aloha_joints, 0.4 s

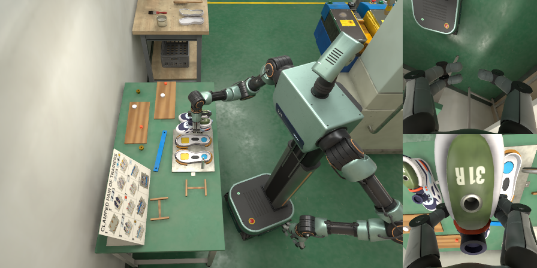R joints 4 27 107 28 -109 -62, 427 -354 1035, 0 0 -100, 34 94 0, 55, tips 0 -37 145, 12 35 146, -12 36 146. L joints -51 60 125 38 -62 -46, 201 380 953, 0 0 -100, -18 98 0, 25, tips 0 22 129, 12 -20 130, -12 -20 131. Torso joints 928. Base. Camera 739 481 2323, -21 -50 -84, -93 35 2
[-0.887, 1.044, 2.174, 0.664, -1.090, -0.803, 0.20, 0.000, 0.022, 0.129, 0.012, -0.020, 0.130, -0.012, -0.020, 0.131, 0.065, 0.467, 1.866, 0.494, -1.894, -1.086, 0.44, 0.000, -0.037, 0.145, 0.012, 0.035, 0.146, -0.012, 0.036, 0.146, 0.928, 0.000, 0.000, 0.000]

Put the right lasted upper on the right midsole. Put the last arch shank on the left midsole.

[-0.889, 1.045, 2.175, 0.663, -1.087, -0.802, 0.20, 0.000, 0.022, 0.129, 0.012, -0.019, 0.130, -0.012, -0.019, 0.130, 0.044, 0.364, 1.653, 0.366, -1.687, -1.196, 0.32, 0.000, -0.012, 0.139, 0.012, 0.016, 0.142, -0.012, 0.016, 0.143, 0.928, 0.000, 0.000, 0.000]
